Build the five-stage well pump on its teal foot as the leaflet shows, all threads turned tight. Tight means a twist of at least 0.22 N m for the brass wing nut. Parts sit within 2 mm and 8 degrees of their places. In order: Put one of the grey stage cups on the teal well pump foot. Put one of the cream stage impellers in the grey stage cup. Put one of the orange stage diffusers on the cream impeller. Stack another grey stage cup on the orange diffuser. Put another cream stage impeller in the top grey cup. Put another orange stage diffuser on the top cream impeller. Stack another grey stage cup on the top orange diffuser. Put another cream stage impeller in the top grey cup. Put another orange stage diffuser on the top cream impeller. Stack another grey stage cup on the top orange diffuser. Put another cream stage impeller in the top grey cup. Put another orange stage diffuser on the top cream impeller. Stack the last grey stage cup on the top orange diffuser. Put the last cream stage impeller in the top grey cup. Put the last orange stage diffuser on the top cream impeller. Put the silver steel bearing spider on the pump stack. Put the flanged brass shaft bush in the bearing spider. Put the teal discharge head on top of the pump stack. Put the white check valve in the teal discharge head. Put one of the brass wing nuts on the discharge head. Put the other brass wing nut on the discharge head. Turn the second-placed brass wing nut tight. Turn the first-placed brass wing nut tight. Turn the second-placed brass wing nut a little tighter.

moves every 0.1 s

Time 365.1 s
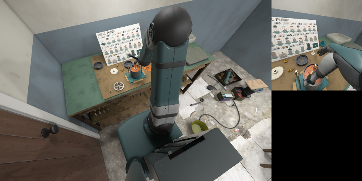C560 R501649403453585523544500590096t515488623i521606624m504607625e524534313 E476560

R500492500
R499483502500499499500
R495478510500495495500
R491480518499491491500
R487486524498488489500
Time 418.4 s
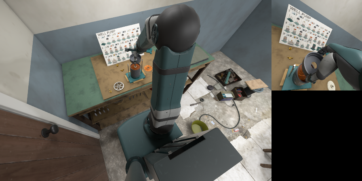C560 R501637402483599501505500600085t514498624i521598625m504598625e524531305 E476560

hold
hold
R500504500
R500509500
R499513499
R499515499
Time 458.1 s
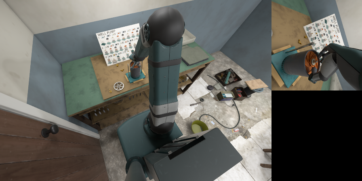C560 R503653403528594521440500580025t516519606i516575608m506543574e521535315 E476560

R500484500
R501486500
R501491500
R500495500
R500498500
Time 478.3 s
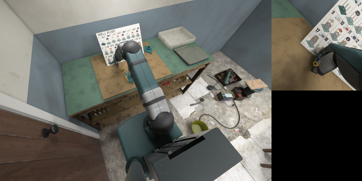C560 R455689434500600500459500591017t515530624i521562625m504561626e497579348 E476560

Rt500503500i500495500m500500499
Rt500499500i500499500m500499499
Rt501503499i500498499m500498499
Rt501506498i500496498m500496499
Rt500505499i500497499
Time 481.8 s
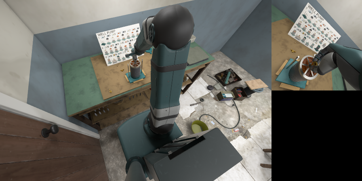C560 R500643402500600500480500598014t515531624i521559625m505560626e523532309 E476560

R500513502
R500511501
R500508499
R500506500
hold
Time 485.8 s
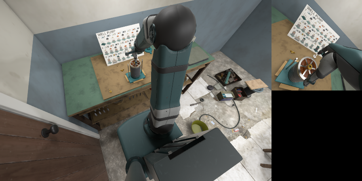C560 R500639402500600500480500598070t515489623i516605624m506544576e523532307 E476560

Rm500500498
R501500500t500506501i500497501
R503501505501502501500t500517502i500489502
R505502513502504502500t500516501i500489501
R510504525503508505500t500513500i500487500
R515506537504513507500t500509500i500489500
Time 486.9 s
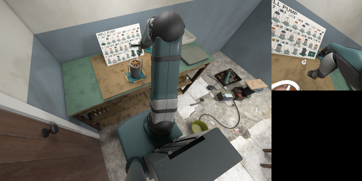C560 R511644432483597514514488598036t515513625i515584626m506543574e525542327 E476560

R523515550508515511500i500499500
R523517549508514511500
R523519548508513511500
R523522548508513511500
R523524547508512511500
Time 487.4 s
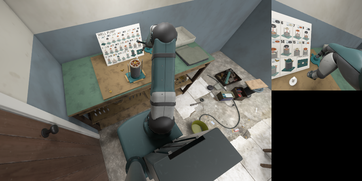C560 R522653458470590531540482590038t515510625i515583626m506544575e529559344 E476560

R523526546508512511500
R522527544509511511500
R522529543509510511500
R522530543508510511500
R521530543508509511500
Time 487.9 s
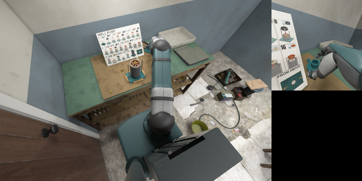C560 R532667481461578549560482578038t515510625i515583626m506544575e534586357 E476560

R520529540508508510500
R516522530507506508500
R511514519505504505500
R506507510503502503500
R504504505
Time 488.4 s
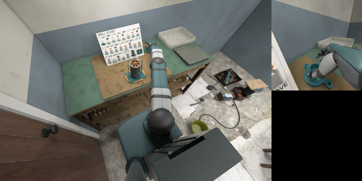C560 R538677495457568559569483570038t515510625i515583626m506544575e536616361 E476560

R502502503
R501501502501500500500
hold
hold
hold
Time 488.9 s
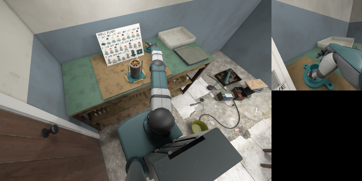C560 R539677496457567560570482570038t515510625i515583626m506544575e536619360 E476560

R501500499
R502500496 B503500500
R503500493 B507500500
R503499492500501500500 B511500500
R503501491 B512500500
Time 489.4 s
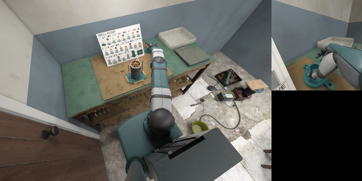C560 R540677493457567561570482569038t515510625i515583626m506544575e537613360 E476560

R504500491 B511500500
R503499493 B508500500
R502499496
hold
hold
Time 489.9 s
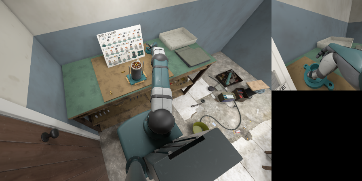C560 R541677491458567561570482569038t515510625i515583626m506544575e537607361 E476560

hold
hold
R500500500498501501500
R501499500496501503500
R501499501493503505500
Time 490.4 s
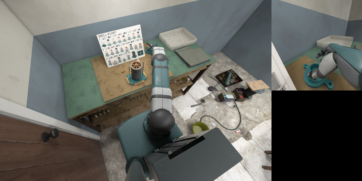C560 R541677491457568559571485569038t515510625i515583626m506544575e537607361 E476560

R501499502491503507500
R501500501492503505500
R501500500494502503500
R501500500497501502500
R501499501498501501500
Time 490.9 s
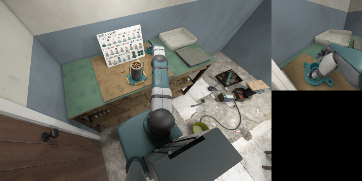C560 R541677491454571553575499566038t515510625i515583626m506544575e538610361 E476560

hold
R500500500
hold
hold
hold
R500505500
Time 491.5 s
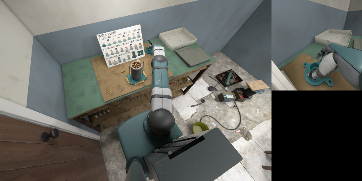C560 R541677491454571552575500566038t515510625i515583626m506544575e538610361 E476560

R499510499500500500500
R499515499
R499514500
R500512500
R500509500
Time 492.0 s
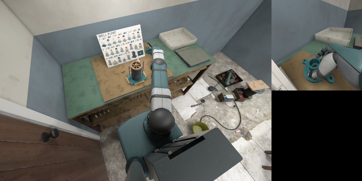C560 R541684491454571552575500566038t515510625i515583626m506544575e537616361 E476560

hold
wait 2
R500500500
Rt500505500i500496500
hold
Ri500496500
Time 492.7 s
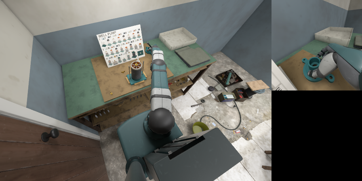C560 R541685491454571552575500566033t515514625i515580626m506544575e537618360 E476560

Rt500504500i500495500
Ri500495500
Rt500504500i500494500
Rt500504500i500494500
Rt500504500i500499500
Rt500501500i500497500m500500499
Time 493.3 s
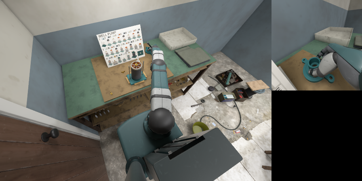C560 R541685491454571552575500566026t515518625i515575626m506544575e537618360 E476560

Rt501509499i501489498m500500498
Rt501518496i502480495m500500497
Rt502524494i503475493m500500497
Rm500500497
Rt502524494i503475493m500500497
Rm500500497
Rm500500497
hold
Rt502523494i503476493m500500497
Rt501521495i502478494m500500497
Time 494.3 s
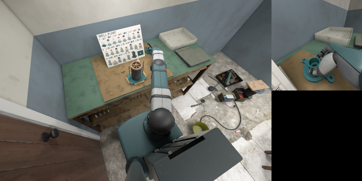C560 R541685491454571552575500566024t515519624i515573625m506544567e537618360 E476560

Rt501520496i502479495m500500497
Rt501519496i502480495m500500497
Rt501518496i503481495m500501498
Ri503481496
Rt501517496
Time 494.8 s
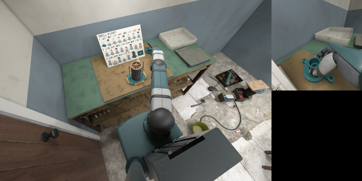C560 R541685491454571552575500566025t515519624i515573625m506545563e537618360 E476560

R500498500i502482496
R500491500
R500482498500499499500t501517497
R499470489499496495500i502483496
R497463477498493491500
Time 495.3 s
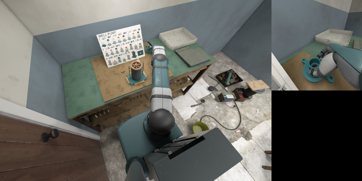C560 R541679489455573551574499568025t513519624i515573626m506545563e537608360 E476560

R496461468497491487500
R495465463496489485500
R494467463496488485500t504517497
R493468463495488485500
R493468463495488485500
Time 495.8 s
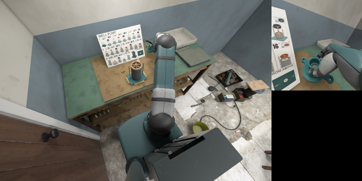C560 R539662469467587537556486582025t514519624i514572625m506545563e536575353 E476560

R493468463496487485500
R492469463496487485500
R491470463496487485500
R489472464496486486500
R487474465496486486500
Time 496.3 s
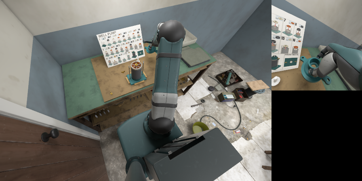C560 R536648450484595526531479593025t515518624i514572625m506545563e534554339 E476560

R484477465496486486500
R483479465496485487500
R481480466496485487500
R480482467497485488500
R478484467497485488500
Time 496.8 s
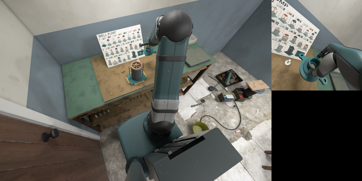C560 R528639432500598519502481598025t516518625i514572625m506545563e530541324 E476560

R477485468497484488500t500518496
R476486469498484488500
R475488469498484489500
R475488468498484489500
R475488469498483489500
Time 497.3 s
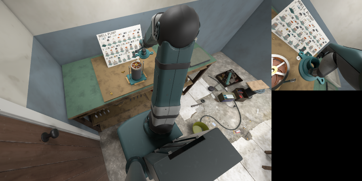C560 R517633416515597518470487595025t516518624i515572625m506545563e527533310 E476560

R476489469499483489500
R477489470499484490500t499517497
R477489470499484490500
R477490470500483490500
R478494470500484491500
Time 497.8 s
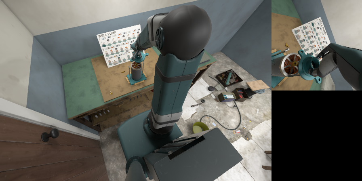C560 R506628401527593525442495581025t515518625i515572625m506545563e525528297 E476560

R480498474500485492500
R487505483499490494500
R494510492
R498509498500499500500
R499505499
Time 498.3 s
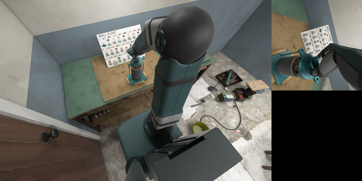C560 R501632395530591528432500574025t515518625i515572625m506545563e525528294 E476560

R499501499500500500500
hold
R500499500
hold
hold
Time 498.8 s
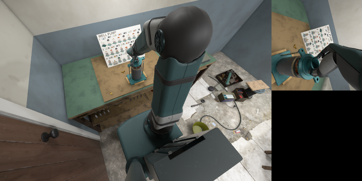C560 R501633395530591527432500574025t515518625i515572625m506545563e524528294 E476560

hold
R501499501
R502501503
R503505503
R503507502
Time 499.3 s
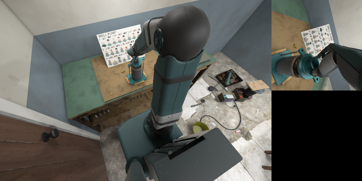C560 R502634396530591527433500574025t515518625i515572625m506545563e524528296 E476560

R503509501500501500500
R503509502t498518496
R503508501
R502505501
R502504501
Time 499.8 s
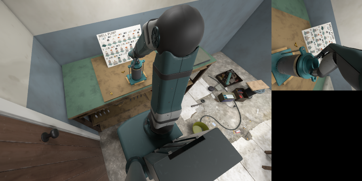C560 R503639397530591527434500575025t515519624i515572625m506545563e524529300 E476560

R501503500
R500503500
R500502499
R501501499
R501500500
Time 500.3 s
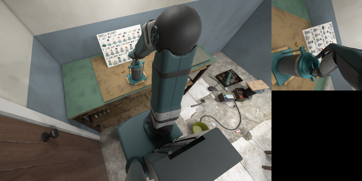C560 R503641397530591527434500575025t514519624i515572626m506545563e523530301 E476560

hold
hold
hold
R501500499500500500500t500509499i502491499
Rt501500500i500499500
R501499500t500498500i500502500
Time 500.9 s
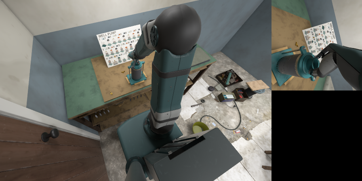C560 R503641397530591527434500575026t515518625i515573626m506545563e523530302 E476560

R500499500t500496500i500504500
Rt500491500i500511500m500499503
Rt500491500m500500506
Rt500495500i500506500m500500506
Rt500499500m500500506
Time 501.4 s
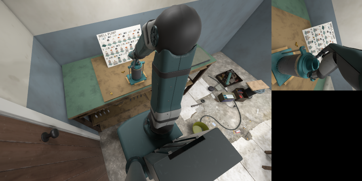C560 R503641397530591527434500575040t515509625i515584626m506544568e523530302 E476560

Rt500501500m500499505
Rm500499505
R500497500t500501500
R500493500
R500488500
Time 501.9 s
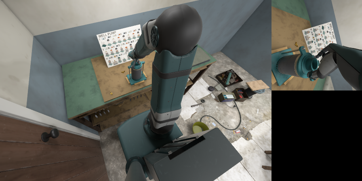C560 R503640397530591527434500575039t515510625i515584626m506543574e523530301 E476560

R500484500
R500484500
R500487500
R500491500
R501495500
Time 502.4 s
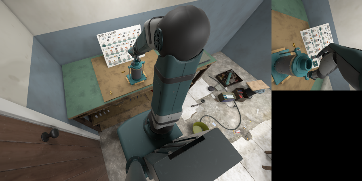C560 R503633397530591527434500575039t515510625i515584626m506543574e524528296 E476560

R501497500
hold
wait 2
Ri500501500m500500501
Rt500495500i501506500m499501511
Rt500487500i504514500m499510531
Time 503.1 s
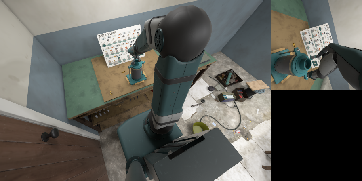C560 R503632397531591527434500575040t515509625i515585626m506543577e525528296 E476560

Rt500481499i506519499m498538547
Rt500482498i505513499m499560539
Ri502509498m499554520
Ri501503499m500527503
Rm500511499
